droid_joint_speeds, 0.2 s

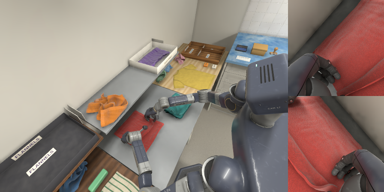R joints 37 52 -82 82 36 -63 31, 560 -116 28, -8 -2 -100, 96 26 -9, 33, tips 15 23 124, 21 71 125, 4 71 125, -13 71 122, -28 74 110. L joints 32 54 -79 75 38 -61 28, 588 116 29, -8 2 -100, -96 25 8, 32, tips 15 -23 124, 21 -70 125, 4 -70 125, -12 -71 122, -27 -73 109. Torso joints 595. Base. Camera 186 429 978, 43 -56 -71, -84 -54 -8

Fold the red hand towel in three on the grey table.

[-0.07, 0.02, 0.06, -0.14, -0.01, 0.14, -0.05, 0.60, -0.001, -0.007, 0.000, 0.000, 0.009, 0.000, 0.000, 0.006, 0.001, 0.000, 0.006, 0.000, 0.000, 0.006, 0.000, -0.11, 0.04, 0.07, -0.19, 0.02, 0.13, -0.07, 0.61, 0.000, 0.008, 0.000, 0.000, -0.010, 0.000, 0.000, -0.010, 0.000, 0.000, -0.010, 0.000, 0.001, -0.010, 0.000, 0.000, 0.000, 0.000, 0.00]
